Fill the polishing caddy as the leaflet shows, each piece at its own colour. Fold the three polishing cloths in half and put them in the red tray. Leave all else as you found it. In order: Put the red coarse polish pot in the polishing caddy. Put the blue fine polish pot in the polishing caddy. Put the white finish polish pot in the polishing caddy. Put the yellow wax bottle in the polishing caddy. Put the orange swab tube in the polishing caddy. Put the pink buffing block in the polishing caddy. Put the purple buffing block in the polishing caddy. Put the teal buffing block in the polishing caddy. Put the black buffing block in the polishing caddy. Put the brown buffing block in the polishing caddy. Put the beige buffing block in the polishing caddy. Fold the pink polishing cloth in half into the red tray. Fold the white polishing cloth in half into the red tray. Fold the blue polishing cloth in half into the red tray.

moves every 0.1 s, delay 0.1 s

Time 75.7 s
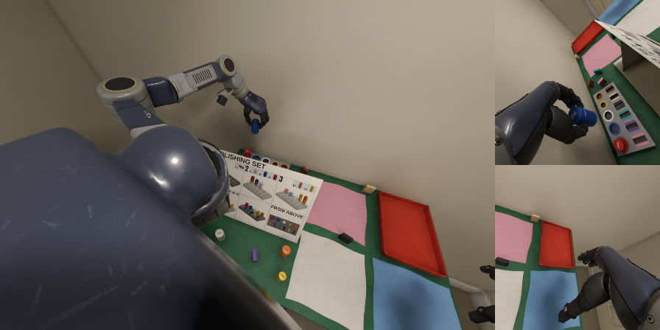C552 R620606250500600500579500562096t515488623i521606624m504606625r487607622l472604602e596601171 L507611391505599513404501529027t514476624i523434625m506434625r490458556l478458551e429554339 E552552

L503521505501496500500
L503523505500496500500e505509504
L503524504500497499500
L503523504
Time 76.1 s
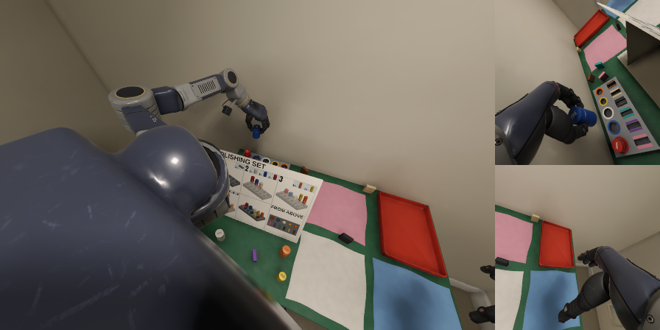C552 R620606250500600500579500562096t515488623i521606624m504606625r487607622l472604602e596601171 L509621394504599514403501523027t514476624i523434625m506434625r490458556l478458551e431559340 E552552

L502523504501499500500
L501524504
L501523503e509511505
L502522503
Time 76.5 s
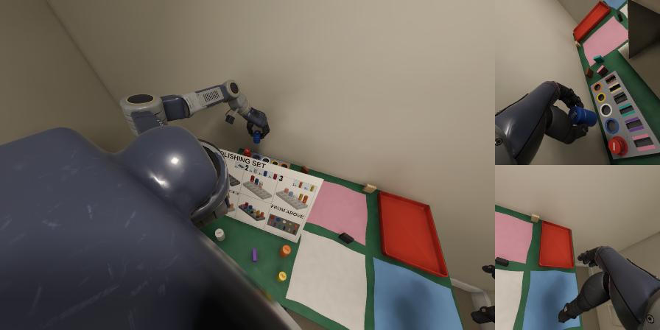C552 R620605250500600500579500562096t515488623i521606624m504606625r487607622l472604602e597601171 L510631396505599514402502521027t514476624i523434625m506434625r490458556l478458551e433566341 E552552

L501520503
L500519502500500500500
L500517502
L500516501
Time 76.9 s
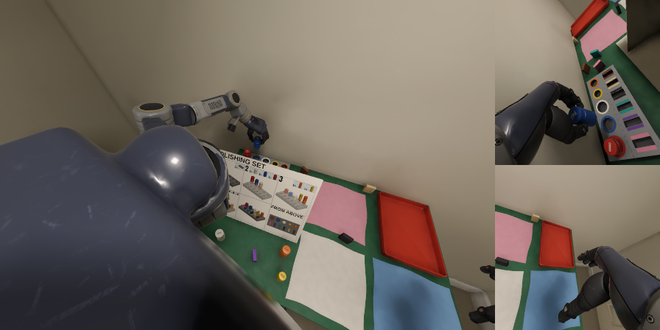C552 R620606250500600500579500562096t515488623i521606624m504606625r487607622l472604602e596601171 L511643398505599514402502521027t514476624i523434625m506434625r490458556l478458551e437573342 E552552

L500514501
L500513500e507506503
L500512500
L500511500
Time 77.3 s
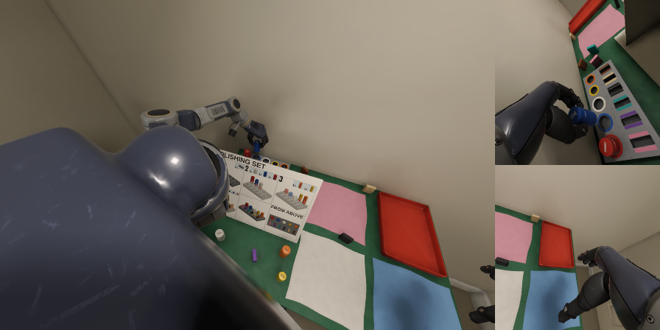C552 R620606250500600500579500562096t515488623i521606624m504606625r487607622l472604602e596601171 L511649399505599514402502521027t514476624i523434625m506434625r490458556l478458551e438576343 E552552

L500506499
hold
hold
L499499499
hold
